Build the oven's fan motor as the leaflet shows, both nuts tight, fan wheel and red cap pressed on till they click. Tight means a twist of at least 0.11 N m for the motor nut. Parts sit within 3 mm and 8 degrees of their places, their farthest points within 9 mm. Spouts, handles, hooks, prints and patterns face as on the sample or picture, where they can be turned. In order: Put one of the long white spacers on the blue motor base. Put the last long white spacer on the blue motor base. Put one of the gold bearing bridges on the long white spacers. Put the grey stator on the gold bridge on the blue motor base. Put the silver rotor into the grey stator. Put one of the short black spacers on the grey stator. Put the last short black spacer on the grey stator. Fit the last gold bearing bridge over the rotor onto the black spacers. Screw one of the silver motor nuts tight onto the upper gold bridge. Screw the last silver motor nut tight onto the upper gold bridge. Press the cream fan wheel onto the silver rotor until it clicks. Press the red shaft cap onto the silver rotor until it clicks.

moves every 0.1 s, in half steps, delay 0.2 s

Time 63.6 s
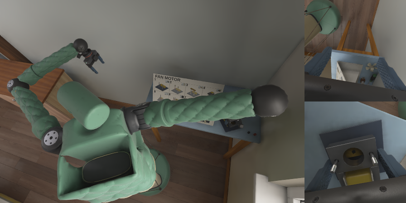C560 R601814365499600500403499475085e577643317 L363732456519598493536500593090e242697402

hold
R500482497
R500464497
R499442496
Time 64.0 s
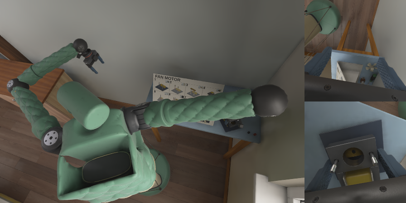C560 R601814365499600500403500475085e577644318 L363731456519598493536500593090e242697402

R497432497
R501438504499504498500
R510452521499510498460
R522462547497518500460e502494527
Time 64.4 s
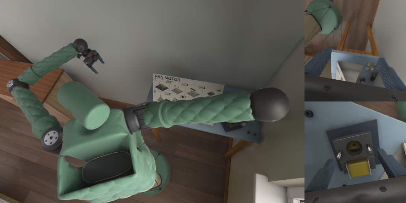C560 R601802365500600500403500475085e573637311 L363731456519598493536500593090e241697402

R534462571497526500460e509500542
R538458586497530500460e511502551
R535454588497530500478e511502551
R517450588497530500500e507498555
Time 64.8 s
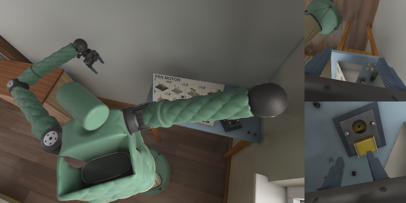C560 R606794376500600498400500490045e572634314 L363731456519598493536500593090e242697402

R497444589496532501500
R472442584496532501500
R454444578497532500500
R436446573497532500500
